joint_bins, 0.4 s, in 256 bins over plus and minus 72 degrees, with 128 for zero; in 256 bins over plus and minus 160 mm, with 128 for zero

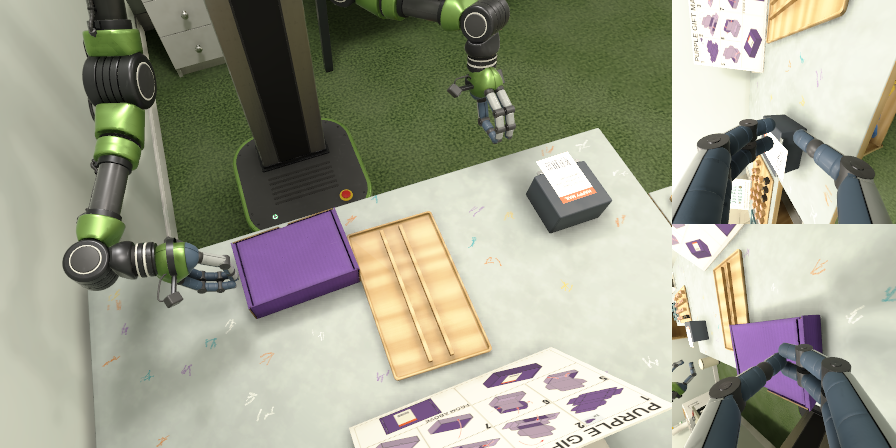R joints 20 31 52 77 -101 72, 646 -218 134, 16 61 -77, 2 -79 -62, 0, tips 0 -6 145, 12 3 146, -12 3 146. L joints 35 -8 110 13 -87 -33, 511 401 130, 87 -2 -50, -50 -4 -86, 20, tips 0 19 145, 12 -18 146, -12 -18 146. Torso joints 681. Base. Camera 1051 -63 974, -47 7 -88, 30 95 -8

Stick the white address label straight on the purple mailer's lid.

128 128 128 128 128 128 0 128 128 128 128 128 128 128 128 128 146 139 111 135 134 107 41 128 128 128 128 128 128 128 128 128 128 128 128 128
